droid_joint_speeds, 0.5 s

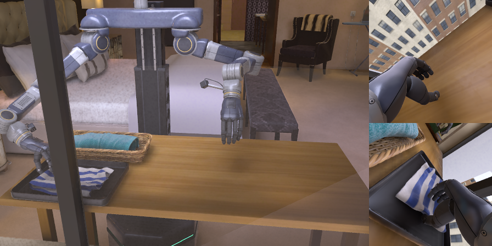R joints 33 60 -64 34 108 -75 -113, 619 -199 33, 27 25 -93, -6 97 24, 45, tips 15 17 124, 21 77 125, 4 77 125, -13 77 122, -28 79 109. L joints 89 73 -90 101 64 -57 15, 471 403 133, 0 0 -100, -100 -1 0, 44, tips 15 -17 124, 21 -77 125, 4 -76 125, -12 -77 122, -27 -79 110. Torso joints 567. Base. Camera 1582 417 617, -92 -13 -36, -14 99 -1

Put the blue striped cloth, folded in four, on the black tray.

[0.14, 0.05, 0.01, 0.26, -0.06, -0.05, 0.24, 0.53, 0.000, 0.000, 0.000, 0.000, 0.000, 0.000, 0.000, 0.000, 0.000, 0.000, 0.000, 0.000, 0.000, 0.000, 0.000, 0.00, 0.00, 0.00, 0.00, 0.00, 0.00, 0.00, 0.54, 0.000, 0.000, 0.000, 0.000, 0.000, 0.000, 0.000, 0.000, 0.000, 0.000, 0.000, 0.000, 0.000, 0.000, 0.000, 0.000, 0.000, 0.000, 0.000]
